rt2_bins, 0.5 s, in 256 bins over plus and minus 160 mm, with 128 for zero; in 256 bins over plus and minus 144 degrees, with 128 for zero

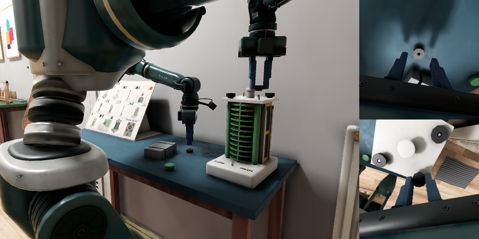R 395 -216 267, 0 -1 -100, 67 -74 0, 24. L 420 68 51, -1 0 -100, -78 -62 1, 46. Base. Camera -184 -521 285, 67 72 -18, 73 -68 0

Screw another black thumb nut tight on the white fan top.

0 127 127 122 128 128 137 254 128 128 128 128 128 128 149 128 128 128
